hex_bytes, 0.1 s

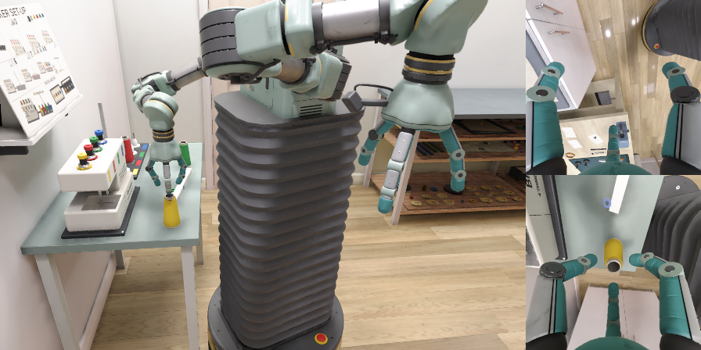R -271 558 1000, 0 100 1, 96 0 -27, 54, tips 0 -35 147, 30 17 147, -30 17 146. L 215 254 488, 0 100 0, -46 0 89, 142, tips 0 82 147, 71 -41 147, -71 -41 147. Base. Camera 698, 2 46 89, 100 -3 0

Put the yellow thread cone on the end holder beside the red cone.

7FF80980B8008008009FE800800800800800800800800800800800800800800800000800800800800800800800800800800800800
